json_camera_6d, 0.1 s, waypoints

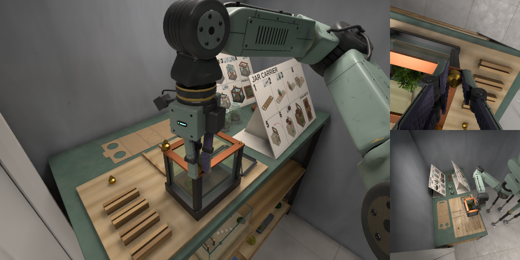R 4 73 383, 1 85 53, -52 46 -72, 17. Base. Camera 444, -1 -85 -53
{"arm": {"position": [0.004, 0.073, 0.383], "rotation": [0.853, 0.270, -0.446, -0.521, 0.459, -0.720], "gripper": 0.017}, "base": [0.000, 0.000, 0.000]}

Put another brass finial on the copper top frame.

{"arm": {"position": [0.004, 0.076, 0.384], "rotation": [0.664, 0.390, -0.637, -0.747, 0.362, -0.558], "gripper": 0.000}, "base": [0.000, 0.000, 0.000]}
